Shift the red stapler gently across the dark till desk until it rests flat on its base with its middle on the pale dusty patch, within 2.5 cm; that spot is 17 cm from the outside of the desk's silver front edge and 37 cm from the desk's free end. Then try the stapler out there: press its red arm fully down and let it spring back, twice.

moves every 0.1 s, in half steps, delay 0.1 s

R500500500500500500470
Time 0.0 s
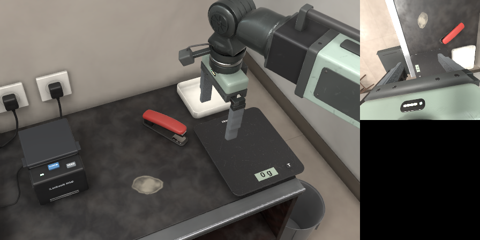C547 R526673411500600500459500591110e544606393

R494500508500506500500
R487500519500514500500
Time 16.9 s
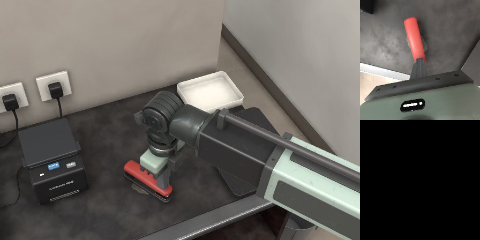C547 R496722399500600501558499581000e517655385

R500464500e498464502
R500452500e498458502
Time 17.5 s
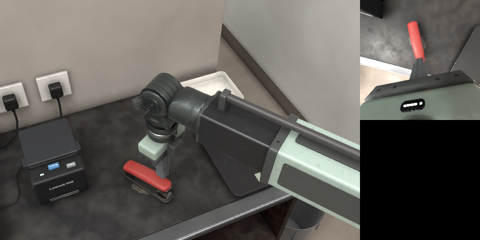C547 R496709399500600501558499581000e516642385

R500444500e500456500
R500442500e500456500
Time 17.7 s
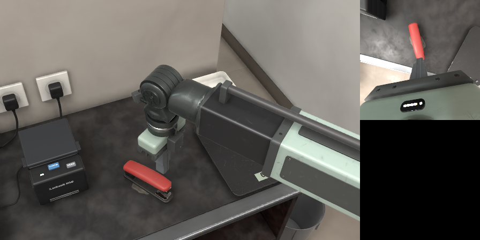C547 R496704399500600501558499581000e516637385

R500442500e500456500
R500444500e500456500
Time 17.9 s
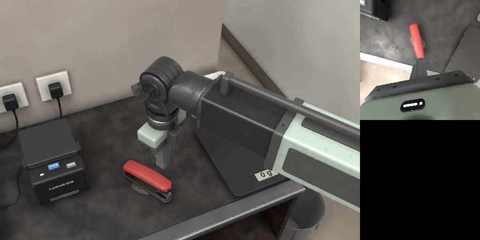C547 R496699399501600501558499581000e516632385

R500450500e500456500
R500460500e500460500
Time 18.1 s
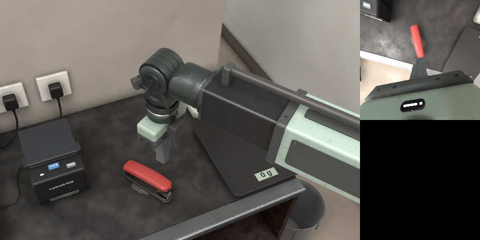C547 R496694399500600501558499581000e516627385

R500478500e500478500
R500494500
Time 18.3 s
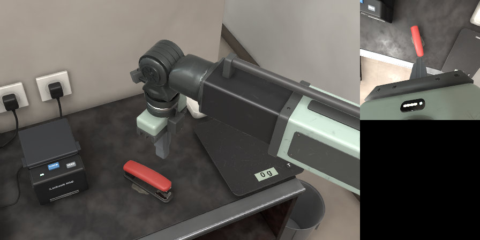C547 R496691399500600501558499581000e516624385

hold
hold
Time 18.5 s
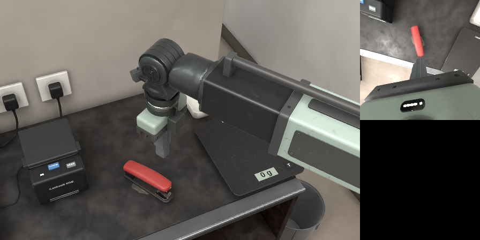C547 R496691399500600501558499581000e516624385

hold
R500498500500500500540
R500498500500500500540
R500500500500500500540
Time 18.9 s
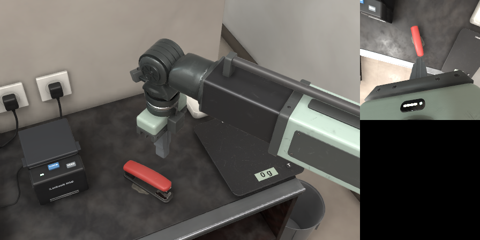C547 R496691399500600501558499581000e516624385

R500500500500500500540
R500500500500500500540
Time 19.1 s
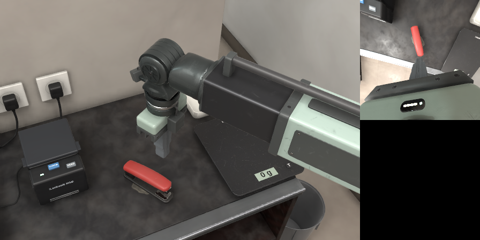C547 R496691399500600501558499581028e516624385

R500500500500500500540
hold
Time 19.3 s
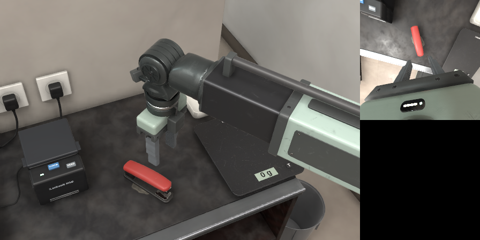C547 R496691399500600501558499581068e516624385

hold
hold
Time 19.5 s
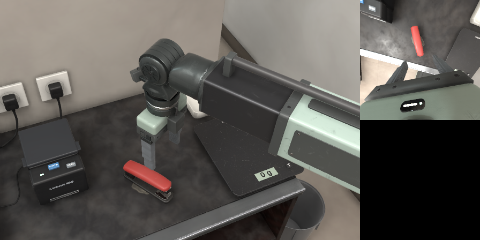C547 R496691399500600501558499581080e516624385

hold
hold
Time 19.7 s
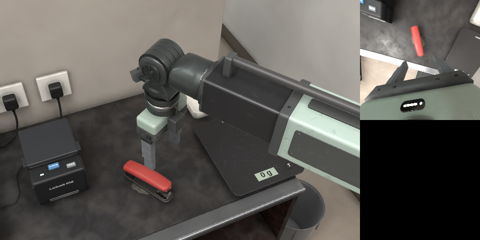C547 R496691399500600501558499581080e516624385

hold
hold
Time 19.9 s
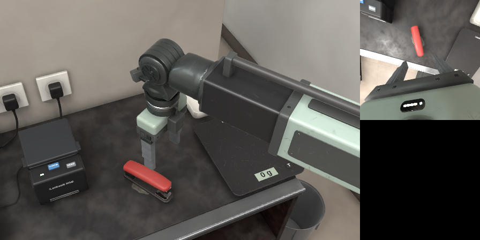C547 R496691399500600501558499581080e516624385

hold
hold
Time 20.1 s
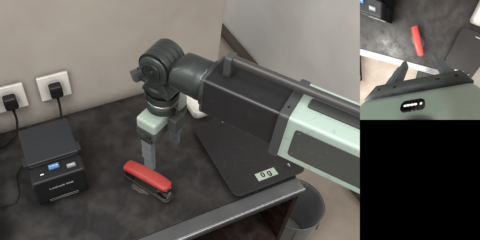C547 R496691399500600501558499581080e516624385

done
